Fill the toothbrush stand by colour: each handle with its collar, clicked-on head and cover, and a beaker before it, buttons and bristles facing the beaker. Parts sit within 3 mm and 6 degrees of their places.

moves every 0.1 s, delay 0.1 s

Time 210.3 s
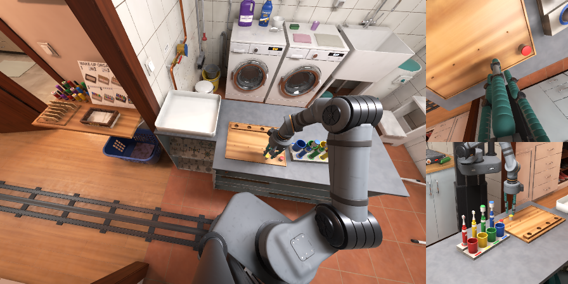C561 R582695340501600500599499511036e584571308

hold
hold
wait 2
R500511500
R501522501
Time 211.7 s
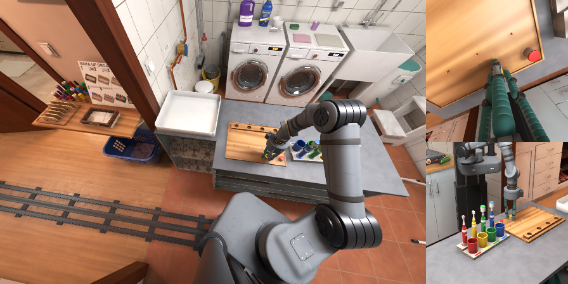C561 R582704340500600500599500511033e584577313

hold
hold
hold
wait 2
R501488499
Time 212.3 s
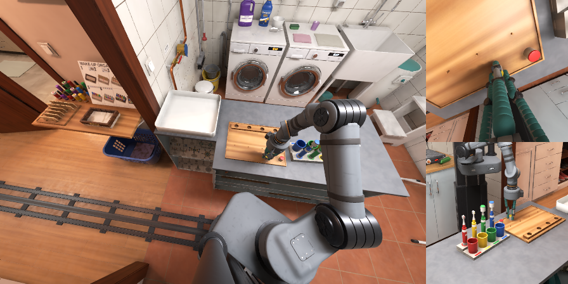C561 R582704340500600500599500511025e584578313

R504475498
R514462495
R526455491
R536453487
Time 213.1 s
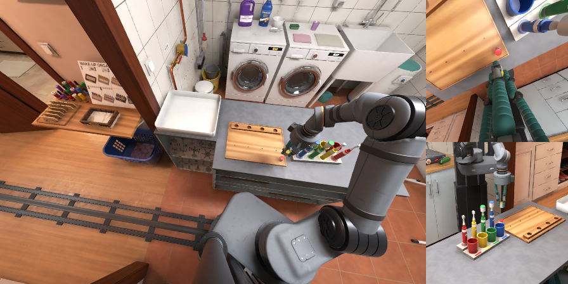C561 R604672333500600501599500511025e599555289

R556466485
R559471487
R561475491
R564479498
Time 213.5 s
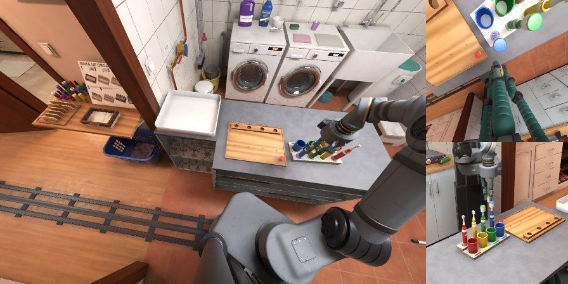C561 R625659328500600500599500511025e606553281

R564484504
R560491512
R553495518
R542499521
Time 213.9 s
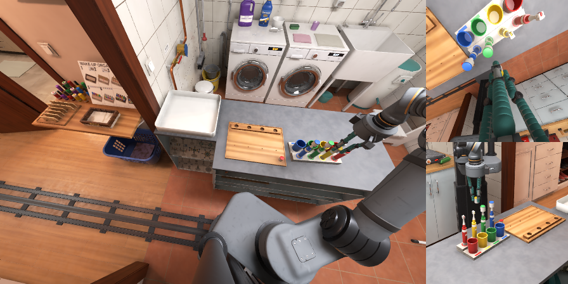C561 R654652330499600500599501511025e622562286

R532501521
R521501517
R514501512
R507501506
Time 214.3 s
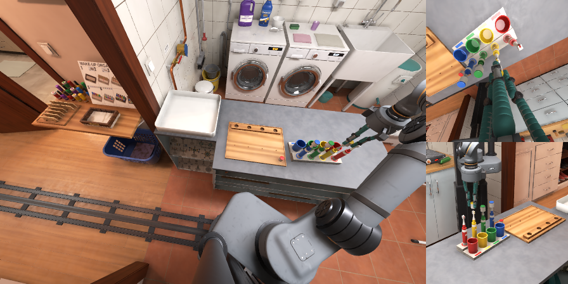C561 R665652337499600500599501511025e627570293

hold
hold
hold
R500500501
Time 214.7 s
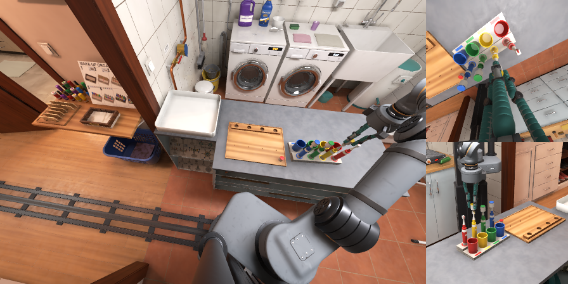C561 R667652338500600500599500511025e628572294

hold
hold
hold
R501502500
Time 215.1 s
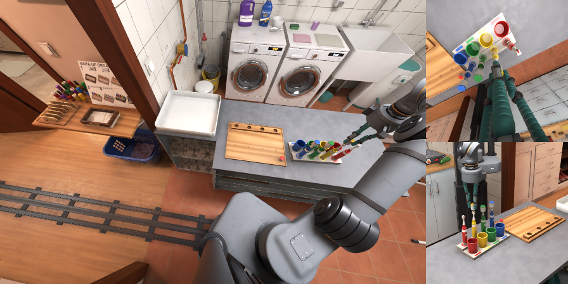C561 R667652339500600500599500511025e628572294

R501504500
R501507500
R500508500
R500508499
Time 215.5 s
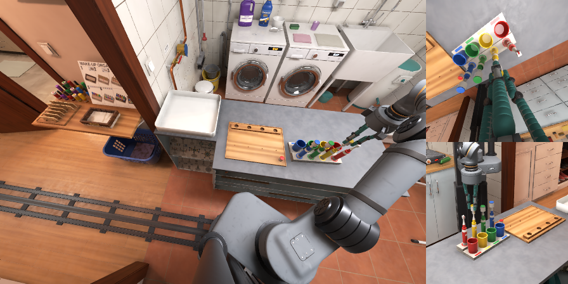C561 R667654339500600500599500511025e628573295

R500508500
R500509500
R500509500
R500509500
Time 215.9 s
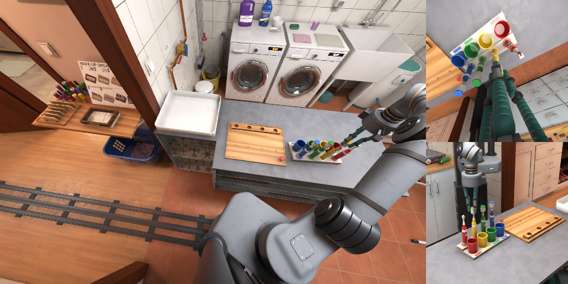C561 R667658338500600500599500511025e629573295

R500508500
R500507500
R500504500
R500502500
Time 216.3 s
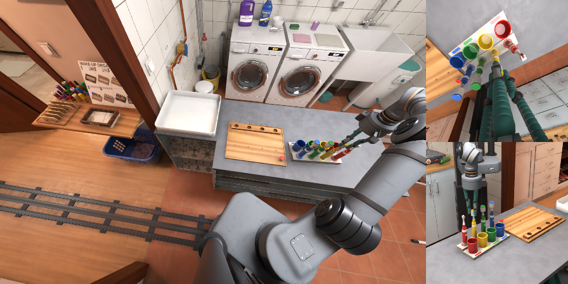C561 R667661339500600500599500511025e629574295

hold
hold
R500500500500500500508
hold
hold
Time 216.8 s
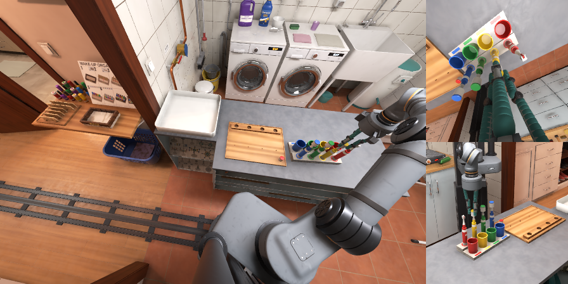C561 R667661339500600500599500511027e629575295

hold
hold
hold
R500490500
R499479499
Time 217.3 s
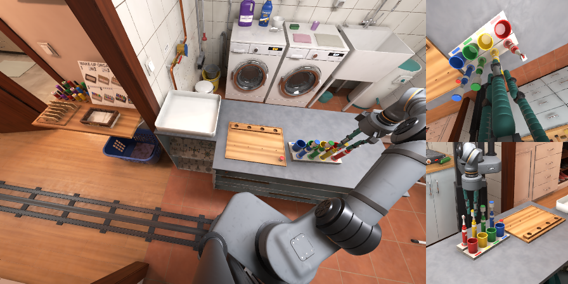C561 R667660338500600500599500511033e629574295

R496476496
R490479492
R475483483e485473478
R460489474500502500500
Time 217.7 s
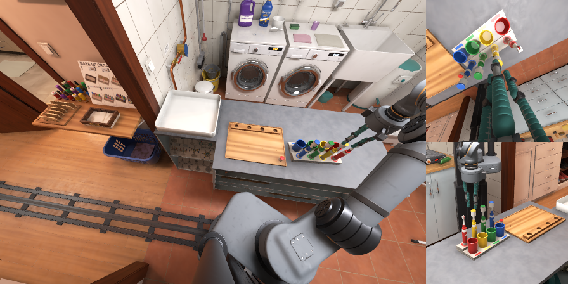C561 R664652336501600500599499511033e627569292

R450501471500503500500
R445514476500504501500
R446527485499505502500
R449536491499505502503
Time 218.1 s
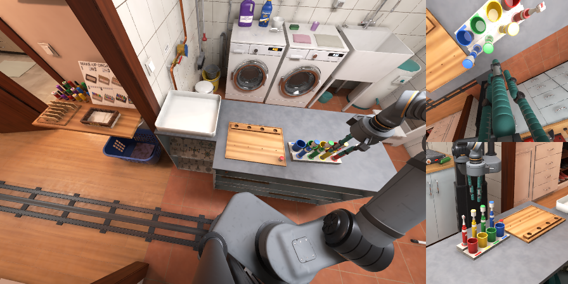C561 R643654326501600501600499506033e616556280

R453541496499505501503
R455543501500505501500
R457545507500504501500
R461546512500504501500
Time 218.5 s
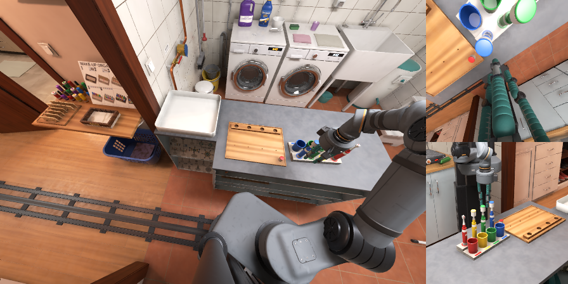C561 R623672324500600500600500498036e608556283

R466543516500504501500
R472537518e489525529
R478529519501501500500e489522523
R484521519501501500500
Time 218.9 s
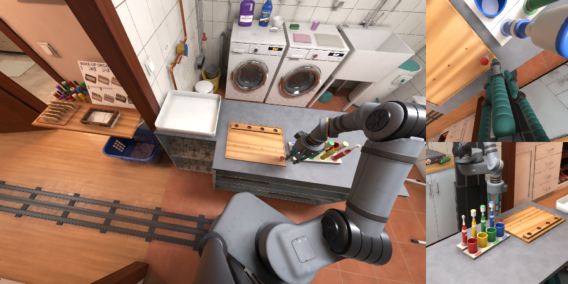C561 R609690331500600499600500494036e603565297

R489513517
R494507512
R497503506
hold
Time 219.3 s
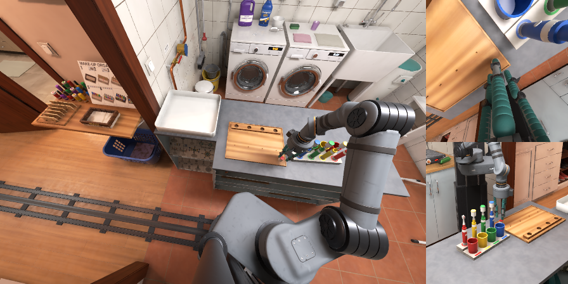C561 R605695337500600500600500493036e600571304

hold
hold
hold
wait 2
R501511501
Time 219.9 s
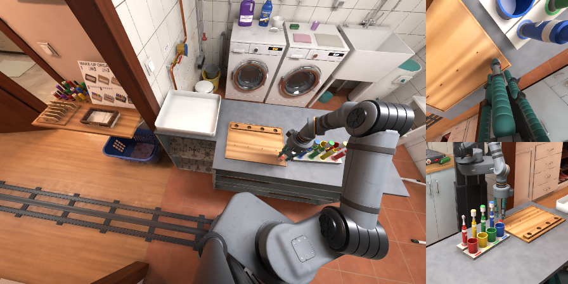C561 R604695337500600500600500493036e599571304

R501522501
R500523501
R500517501
R500509500
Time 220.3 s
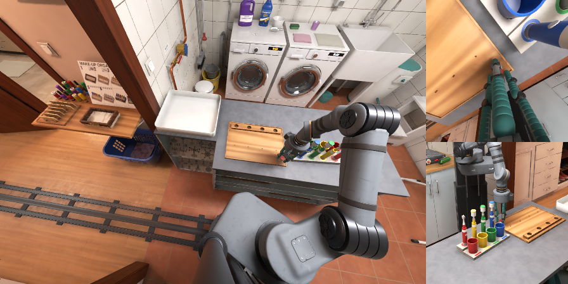C561 R604703337500600500600500493036e600576307

hold
hold
R500500500500500500486
R500500500
hold
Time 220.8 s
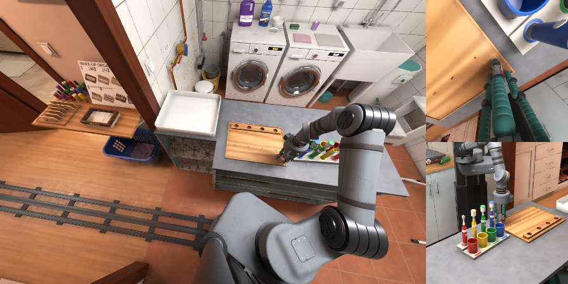C561 R605704337500600500600500493034e600578308

hold
hold
hold
hold
hold
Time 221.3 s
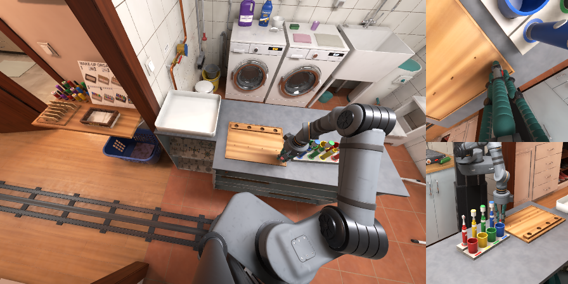C561 R605704337500600500600500493025e600578308

R502490498
R505478495
R513467486
R522461479
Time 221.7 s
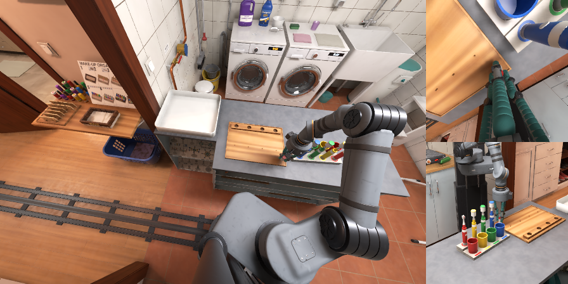C561 R606698336500600500600500493025e601574306

R531457476500500500500
R537455476500500499500
R541455479500500499500
R545457483500500499500
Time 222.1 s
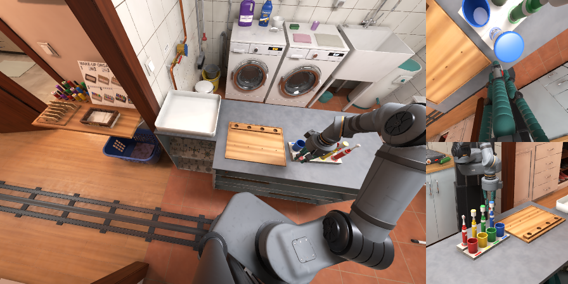C561 R620679326501600502600499494025e606561291

R550460488500500499500
R553463493500500499500
R556467499500500498500
R558472504
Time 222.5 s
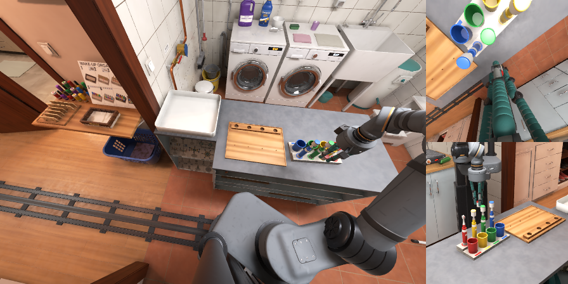C561 R644660322502600503600498494025e615555278

R560477511500501498500
R560482517
R556489521501500498500
R550494522
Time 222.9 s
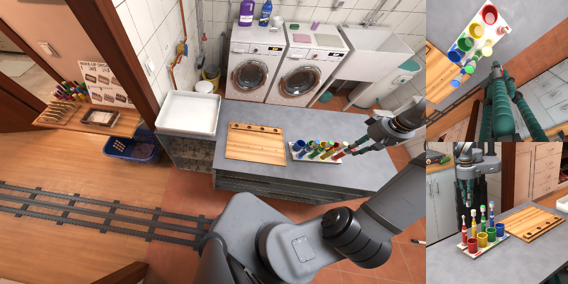C561 R666652327503600503600497493025e624561281

R541498521
R533501519
R523503515
R515503510
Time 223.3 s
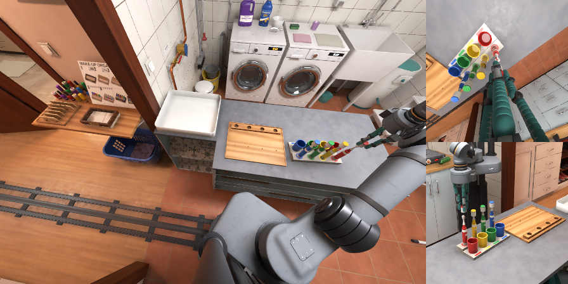C561 R682651335504600504600496493025e634577292

R507501506
hold
R501500501
R501500500500500499500
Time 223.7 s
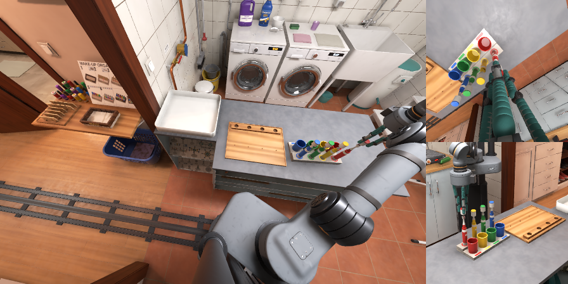C561 R685652337505600504600496493025e637584296

hold
hold
hold
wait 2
R500502500
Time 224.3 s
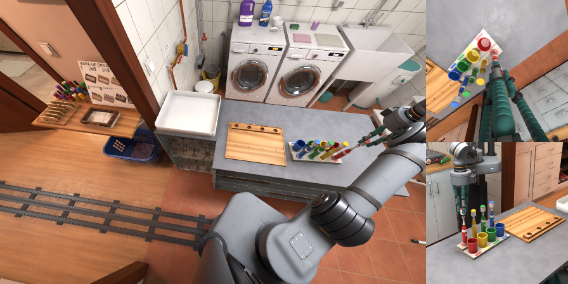C561 R685652337505600504600495493025e636584296

R500505500
R500507500
R500508500
R500508500
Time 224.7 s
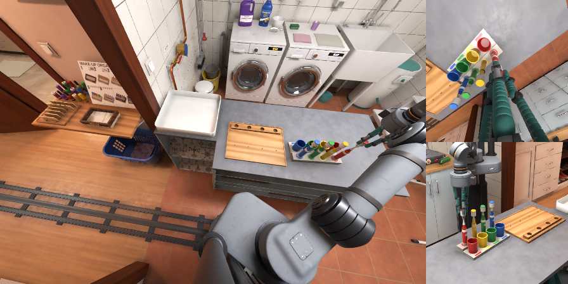C561 R685654337505600504600495493025e637584295

R500508500
R500508501
R500509501
R501509500
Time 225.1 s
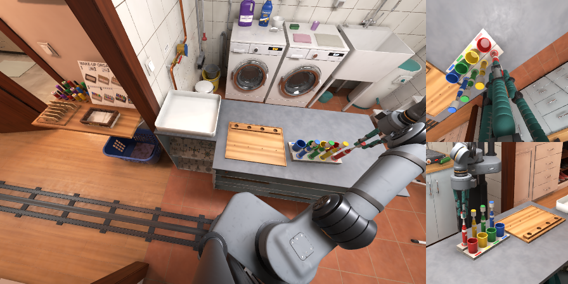C561 R685658337505600504600495493025e637584295

R500508499
R500506500
R500504501
hold
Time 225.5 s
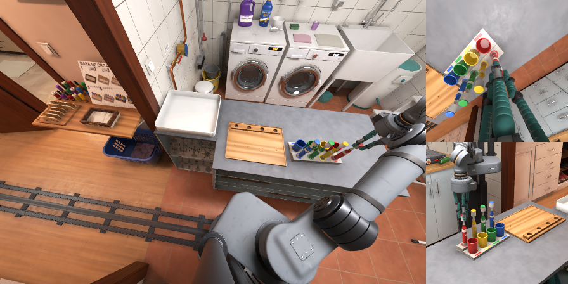C561 R685661337505600504600495493025e637584295

hold
hold
R500501500500500500508
hold
hold
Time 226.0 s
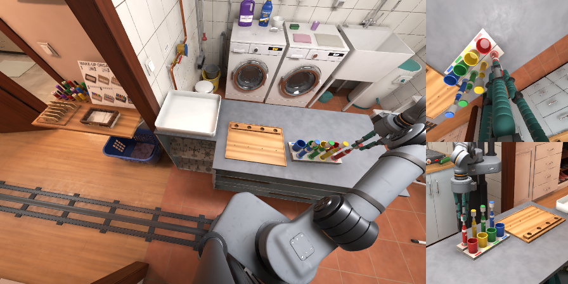C561 R685661337505600504600495493028e637584295

hold
hold
hold
R500490500
R499479499500500500503
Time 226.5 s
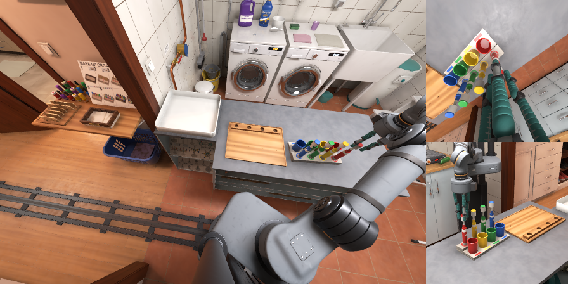C561 R685661337505600504600495493033e637584295

R495470496
R490466491500500501528
R480462484499500502500
R472463477498500502531
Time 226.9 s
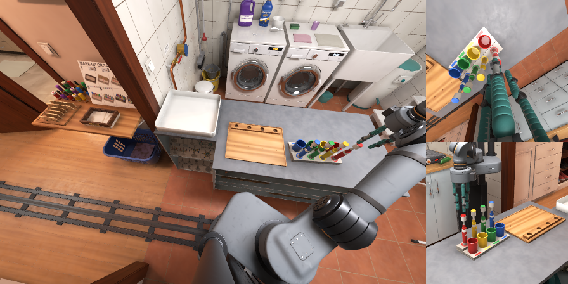C561 R682648335505600504600495493043e635578293

R468469475498500503500
R469476476497500503500
R473485480497500503500e486479481
R477492484498500503500
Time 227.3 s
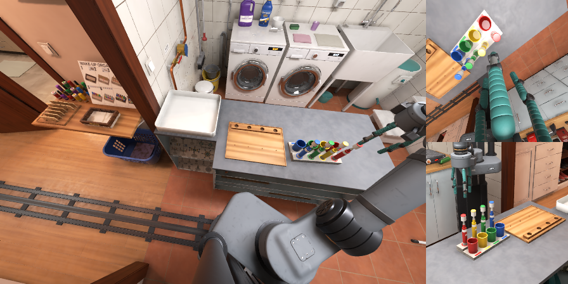C561 R670635325503600502600497494070e626561284

R483498487
R488501492499500502500
R494501497
R498501499
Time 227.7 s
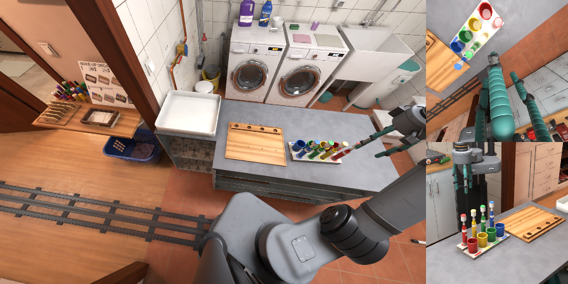C561 R663634320500600501600500493070e622556277

hold
hold
hold
hold
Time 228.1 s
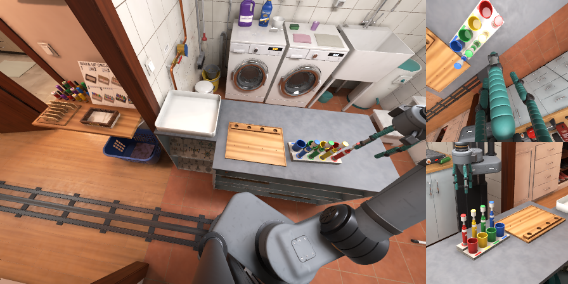C561 R663634320500600500600500493070e622556277

hold
hold
hold
hold
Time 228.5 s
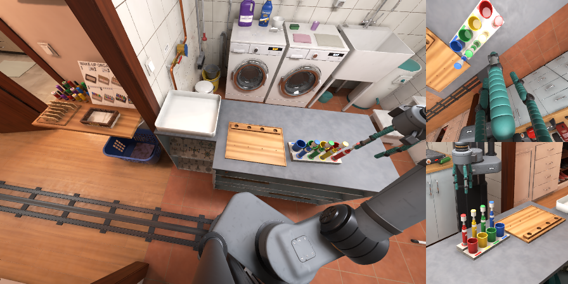C561 R663634320500600500600500493071e622556277

hold
hold
hold
hold
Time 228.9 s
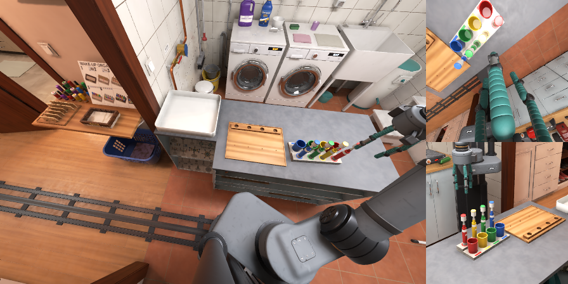C561 R663634320500600500600500493070e622556277

done
